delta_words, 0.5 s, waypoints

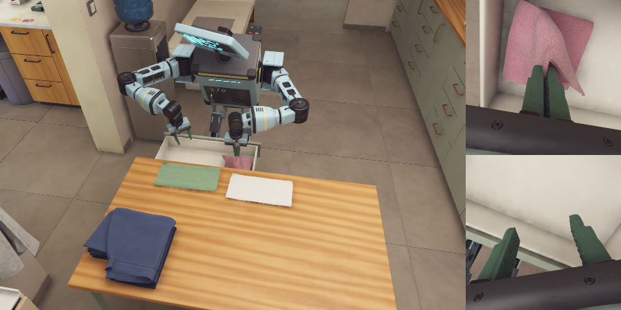R -263 1209 1377, 19 98 5, -91 19 -37, 59. L 18 1215 1274, 4 100 -1, -98 4 17, 3. Base. Camera 2033, 0 69 72, 100 0 0

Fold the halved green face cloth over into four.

R right 0 L right 38 up 24 near 6 tipleft 1 close 3 B500500500
